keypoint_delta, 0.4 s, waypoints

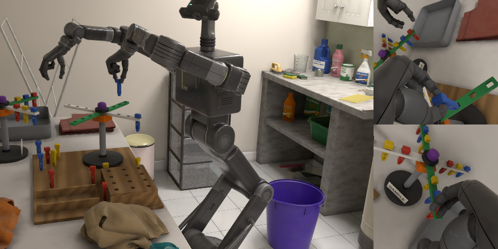R -579 419 1940, 0 100 0, -85 0 -52, 44, tips 15 18 124, 24 76 126, 6 76 125, -10 40 66, -22 39 60. L -270 393 1809, 0 100 0, 88 -1 -48, 3, tips 15 -34 124, 16 -59 126, 7 -45 63, -10 -42 56, -22 -42 51. Base. Camera 1542, 1 30 95, 100 -4 0

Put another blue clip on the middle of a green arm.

R501500500503499502495500497t500499501i500501500m500500500l500500500 L498538535495500504502500498t502481494i503518493m500500500r500500500l500500500 B500500500
